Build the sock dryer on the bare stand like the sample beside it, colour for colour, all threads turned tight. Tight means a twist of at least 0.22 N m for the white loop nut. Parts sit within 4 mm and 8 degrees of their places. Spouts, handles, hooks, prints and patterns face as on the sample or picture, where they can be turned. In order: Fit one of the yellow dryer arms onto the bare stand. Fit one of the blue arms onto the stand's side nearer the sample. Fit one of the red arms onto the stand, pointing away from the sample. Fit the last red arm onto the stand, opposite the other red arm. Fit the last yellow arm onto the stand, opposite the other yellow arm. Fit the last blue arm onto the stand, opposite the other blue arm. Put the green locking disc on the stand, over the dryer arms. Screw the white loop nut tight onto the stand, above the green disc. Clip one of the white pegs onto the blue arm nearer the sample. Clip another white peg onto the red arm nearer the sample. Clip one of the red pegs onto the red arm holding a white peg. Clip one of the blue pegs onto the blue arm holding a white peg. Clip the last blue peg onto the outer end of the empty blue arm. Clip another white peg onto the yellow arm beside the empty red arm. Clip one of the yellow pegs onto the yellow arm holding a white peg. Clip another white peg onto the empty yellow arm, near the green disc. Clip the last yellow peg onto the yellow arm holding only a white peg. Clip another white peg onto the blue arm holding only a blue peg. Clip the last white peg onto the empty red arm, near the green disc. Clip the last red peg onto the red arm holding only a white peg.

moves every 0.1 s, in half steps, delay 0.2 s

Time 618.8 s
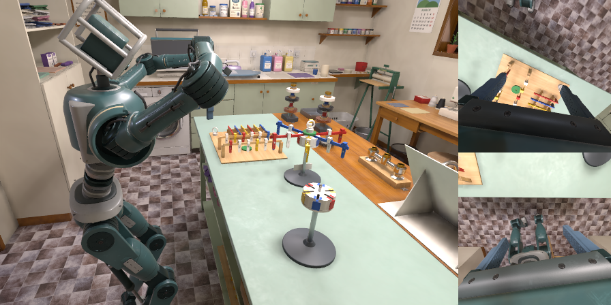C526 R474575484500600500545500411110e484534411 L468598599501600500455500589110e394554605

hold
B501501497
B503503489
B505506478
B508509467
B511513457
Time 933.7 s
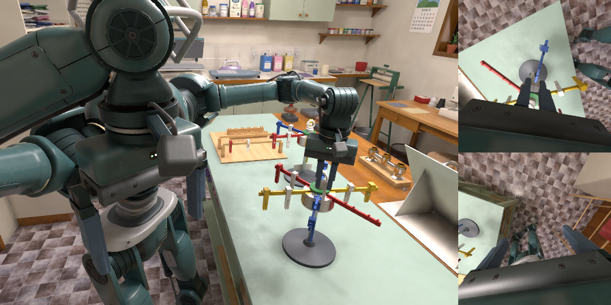C526 R477557314500600500432500427110e412536295 L559593401501600499408501539016e545549474

L493554502499502502500
L493552502
L493544504
L493534502
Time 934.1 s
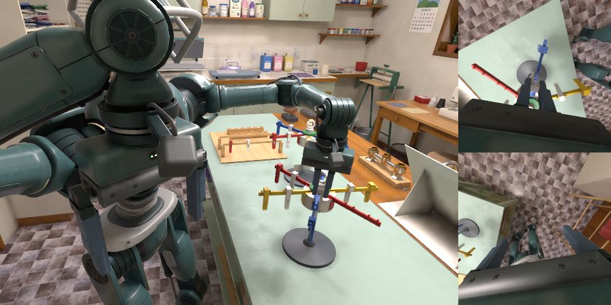C526 R477557314500600500432500427110e412536295 L557602402500600500408500539016e546554475

L498528501
L498524501
L500520500
L501516498
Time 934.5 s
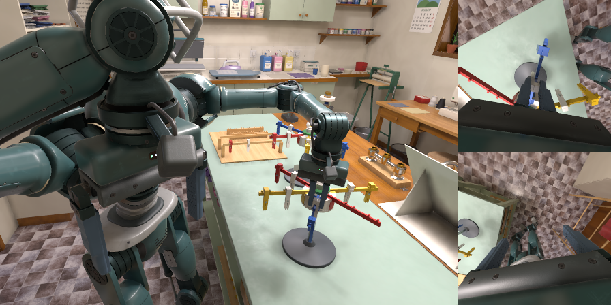C526 R477557314500600500432500427110e412536295 L556609402500600500408500539016e546557476

L501518498
L501518498
L502516501
L502512501
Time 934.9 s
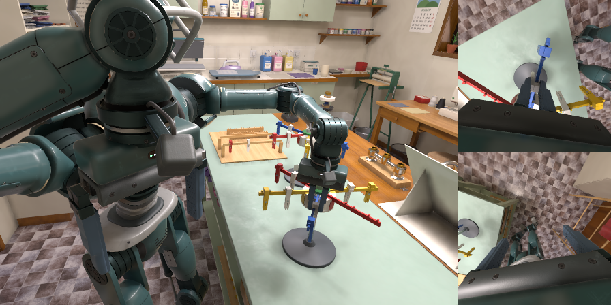C526 R477557314500600500432500427110e412536295 L556612402500600500408500539016e546558476

hold
hold
L502506501
L502502499500500500511
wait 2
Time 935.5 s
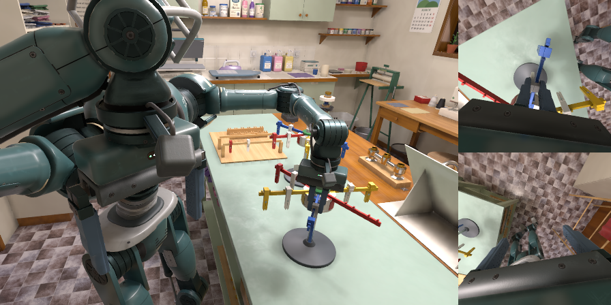C526 R477557314500600500432500427110e412536295 L556612402500600500408500539016e546558476

L500498500
hold
hold
hold
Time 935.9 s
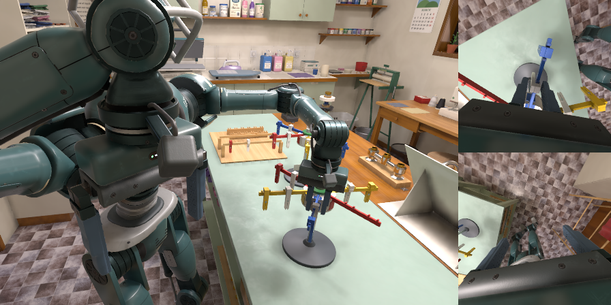C526 R477557314500600500432500427110e412536295 L557612402500600500408500539027e546558476

L500478500
L501454504
L501434519500496500500
L499426539500490500505e494462536
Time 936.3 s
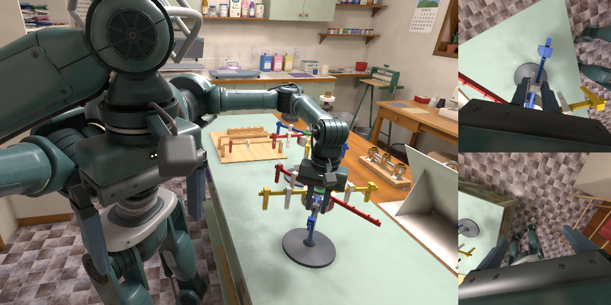C526 R477557314500600500432500427110e412536295 L557607402500600499408500539027e546556476

L501428569500482500500e488462563
L498438598502476501500
L496462620502468501500
L495484630500464500500
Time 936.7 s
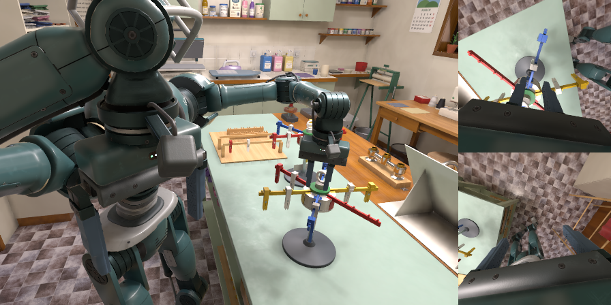C526 R477557314500600500432500427110e412536295 L557594413500600499405501531032e544549488

L495502636499460502500
L493508638501456502500
L491512637502454501500
L489514638502452501500
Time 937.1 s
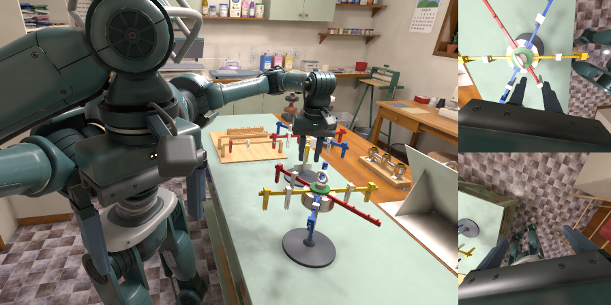C526 R477557314500600500432500427110e412536295 L556591440500600499400500504032e534551513

L487514636502450501500
L485512635502448501500
L483512635502448501500
L481514634502450501500
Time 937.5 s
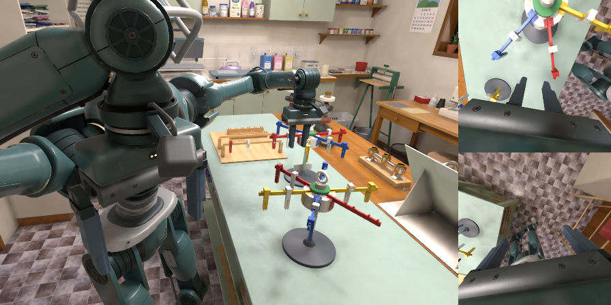C526 R477557314500600500432500427110e412536295 L554594469500600500405500468032e515557534

L479514636500448500500
L475512634500446500500
L473512634502446501500e400526529
L471512633502448501500e404520522
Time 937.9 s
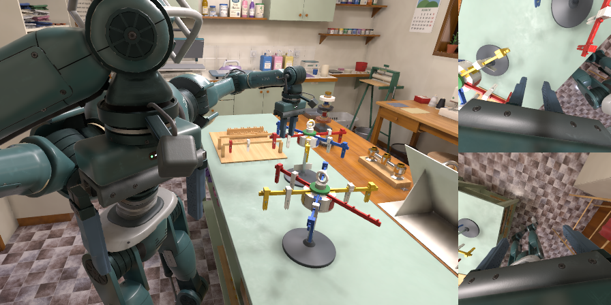C526 R477557314500600500432500427110e412536295 L549597498500600500424500435032e492561546

L468514630500450500500e408498515
L466514632502450501500e409472511
Re498498501 L464512629502450501500e422472504
L462512629502452501500e434486499
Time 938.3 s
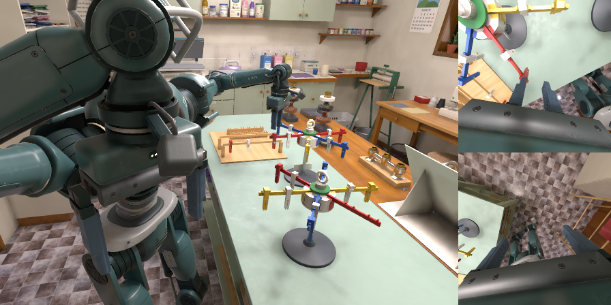C526 R477557314500600500432500427110e412535295 L543599526500600500454500411032e472562550

L463522618502458501500e449496497
L466536609502462501500e461500497
L469562599501466498500e468506497
L469586591501470498500e475512499
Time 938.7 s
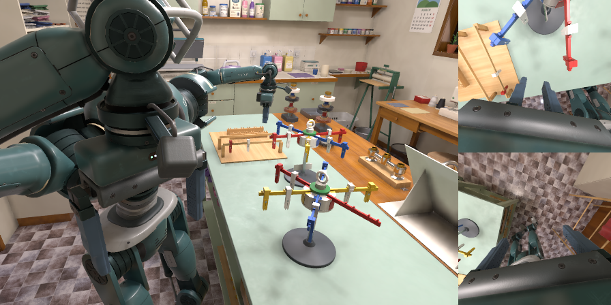C526 R477557314500600500432500427110e412535295 L535603552499600500485500401032e461560550

Re500498500 L468596588502474501500e486516498
Re500496500 L470598587502476501500e498518499
L471596585500476500500e508522500
L472590579501478498500e516522503
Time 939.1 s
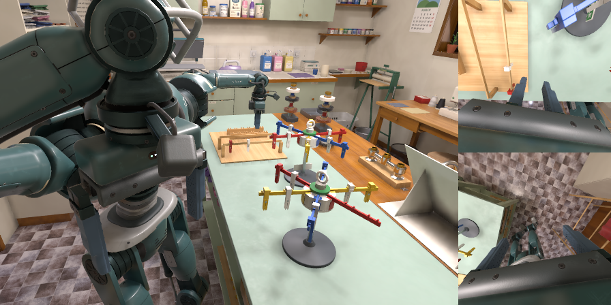C526 R477557314500600500432500427110e412535295 L527623574499600500509500400032e458563549

L478572562502484499500e513520500
Re503504497 L485548544502490501500
L494522521
L498508506
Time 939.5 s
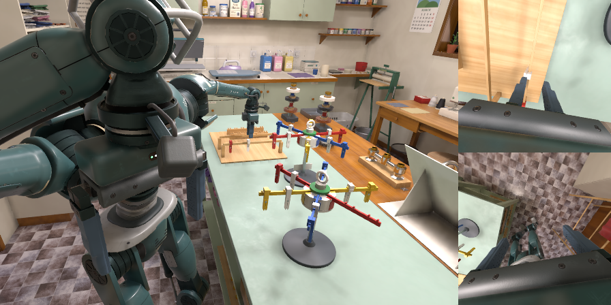C526 R477557314500600500432500427110e412535295 L523638587499600500521500402032e461567550

hold
hold
L502516501501500498500
L504532501
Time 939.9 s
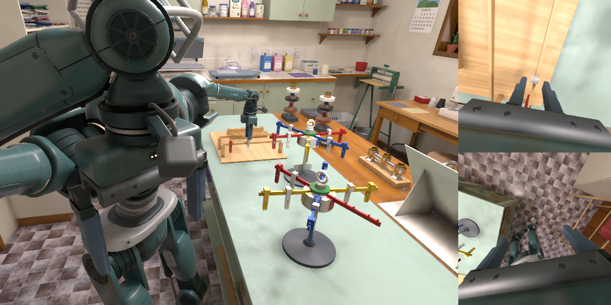C526 R477557314500600500432500427110e413536294 L522640588499600500522500403032e461568550

L504534499501500498500
L502524499
L500512500
hold
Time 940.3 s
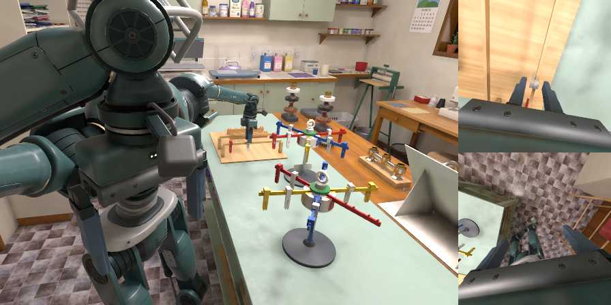C526 R477557314500600500432500427110e413536294 L523646588500600500522500403032e462569550

hold
L500500500500500500468
hold
hold
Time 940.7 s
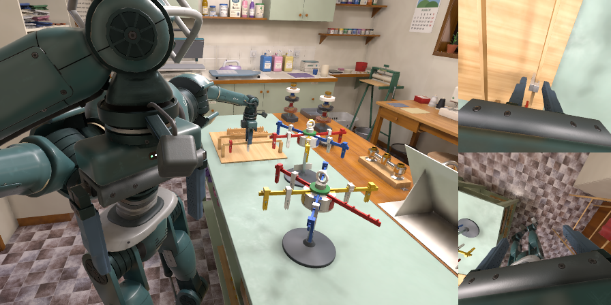C526 R477557314500600500432500427110e413536294 L523646588500600501522500403030e463569550

hold
hold
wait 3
L499478502
L499452504
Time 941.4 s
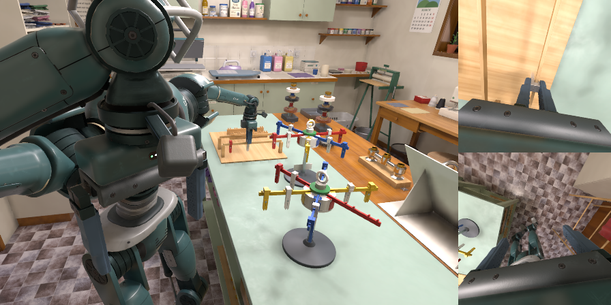C526 R477557314500600500432500427110e413536294 L523646588500600501522500403016e463569550

L496416505
L498392499e483472501
L505392483500502500500e482472499
L511404464500504500500e484476499
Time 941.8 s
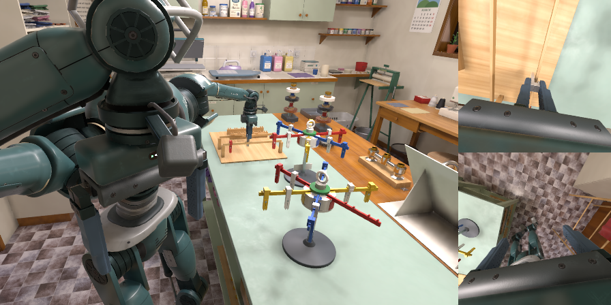C526 R477557314500600500432500427110e413536294 L522633589501600501522501403016e459564550

L521410435499508502500e488478499
L528414410498512501500
L534414399498516499500
L532416397500516500500
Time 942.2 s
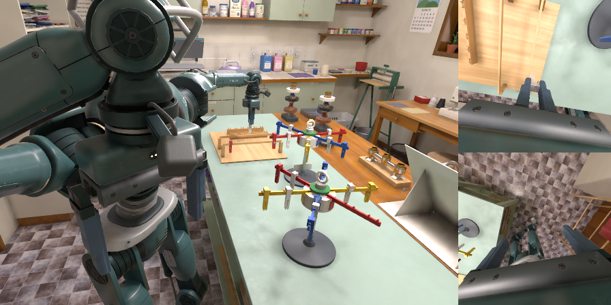C526 R477557314500600500432500427110e412535294 L525613579500600501518501402016e457560549

L535416396499516502500e521458500
L535424396498516501500e525450499
L537446390498520501500e534448498
L538468386498522499500e540466499
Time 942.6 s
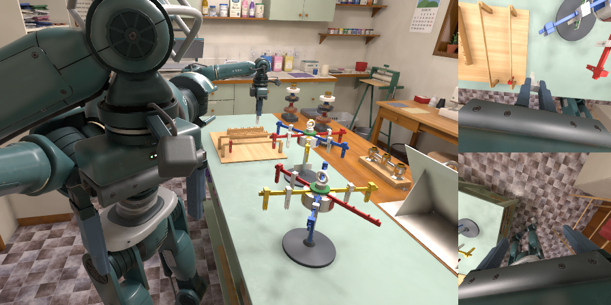C526 R477557314500600500432500427110e413536294 L532595558500600502507502400016e460552549

L540488376498524499500
L544496371498524499500
L545500369498526501500
L545500369498526501500
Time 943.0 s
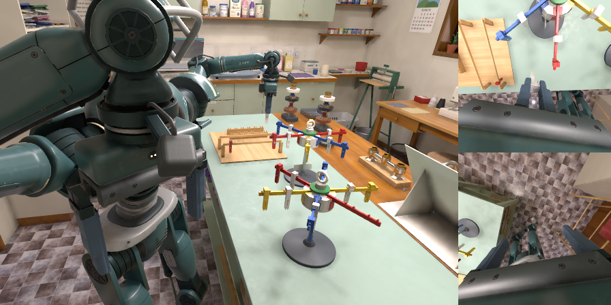C526 R477557314500600500432500427110e413536294 L540589533501600501491502400016e471548549

L543500367498528499500
L543496367498528499500
L543490367498528499500
L543484367500528500500
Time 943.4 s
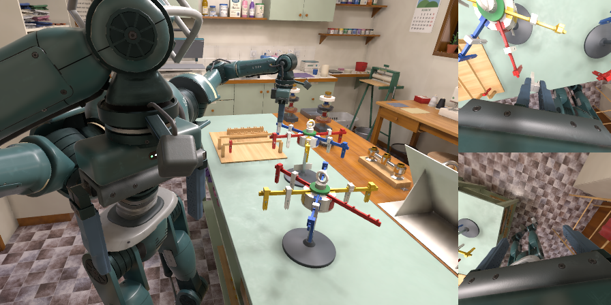C526 R477557314500600500432500427110e413536294 L549588505501600501471501404016e494555546

Re502500501 L545480369500528500500e632536420
L544480371501528498500e615506413
Re500500500 L542478373501526498500e597482410
Re500500500 L542480373501526498500e585470404
